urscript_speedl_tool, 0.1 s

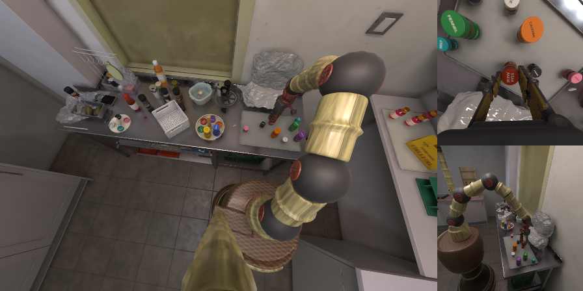R 371 835 522, 0 100 0, -89 0 -46, 40. Base. Camera 924, 0 93 36, 100 0 0

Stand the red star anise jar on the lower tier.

speedl(in_tool([-0.003, 0.001, -0.039, 0.00, 0.00, 0.00]), a=5)
rq_move(188)
set_base([0.000, 0.000, 0.00])
